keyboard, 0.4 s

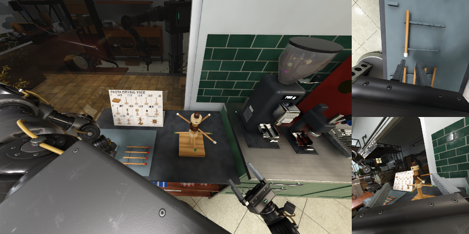R 267 518 145, -52 -24 82, 85 0 53, 110. L -395 712 294, -14 98 10, 19 -7 98, 28. Base. Camera 1610, 0 75 66, 100 0 0

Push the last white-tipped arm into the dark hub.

L> a64 f12 s5 k3 q7 j5
